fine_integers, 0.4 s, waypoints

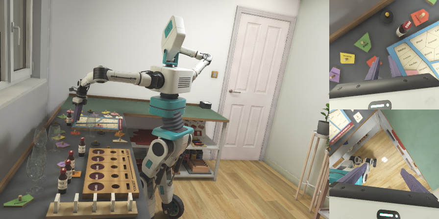R 281 -373 423, 0 0 -100, 0 -100 0, 128. L 519 418 87, 13 6 -99, 41 -91 0, 31. Base. Camera -868 1524 614, 51 -83 -22, -83 -54 13
28135,-37327,42271,-31409,-1,-8,12800,51913,41785,8692,-30389,-6489,-2207,3110,0,0,0

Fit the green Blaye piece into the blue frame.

28133,-37321,42292,-31417,0,-4,12800,55438,53132,5811,-28521,-10457,-3560,3110,-8,-1,0
